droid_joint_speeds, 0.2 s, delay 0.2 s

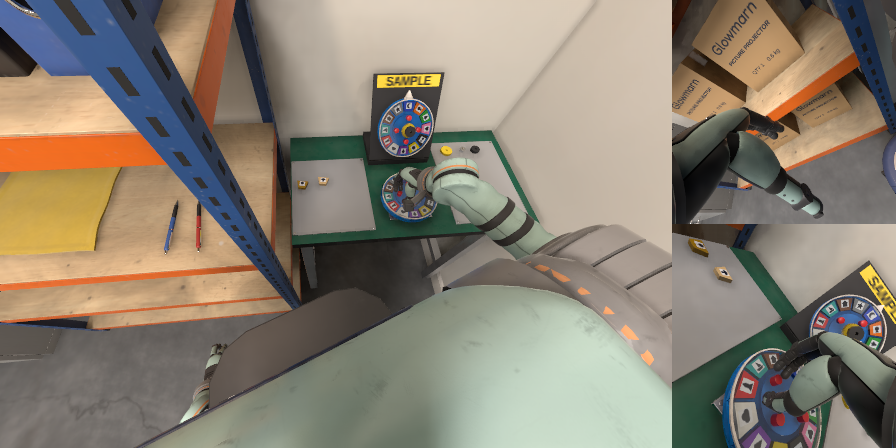R joints -14 46 0 133 48 -85 62, 343 -356 372, 0 -1 -100, 99 -16 0, 26, tips 12 20 104, 20 58 105, 6 58 105. L joints -29 16 -20 89 -19 -20 45, 177 243 81, 0 0 -100, -100 0 0, 81, tips 13 10 103, 18 -89 104, 3 -90 105. Torso joints 270. Base. Camera 100 -30 903, 39 -22 -89, -42 -91 4

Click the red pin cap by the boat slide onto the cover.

[-0.03, -0.06, -0.08, -0.13, -0.16, 0.19, -0.11, 0.68, 0.000, 0.000, 0.000, 0.000, 0.000, 0.000, 0.000, 0.000, 0.000, 0.00, 0.00, 0.00, 0.01, 0.00, -0.01, 0.00, 0.00, 0.000, 0.000, 0.000, 0.000, 0.000, 0.000, 0.000, 0.000, 0.000, -0.001, 0.000, 0.000, 0.00]
